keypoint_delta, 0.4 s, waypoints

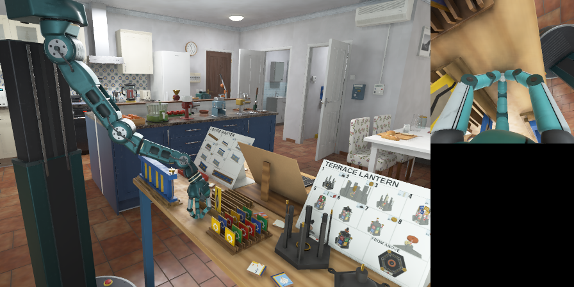R -61 570 989, 0 100 0, -96 0 29, 9, tips 0 -12 152, 12 7 152, -11 7 152. Base. Camera 589, 0 25 97, 100 -2 0

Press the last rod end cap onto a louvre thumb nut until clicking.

R499468500492500502509500497t500508496i490494494m510494494 B500500500
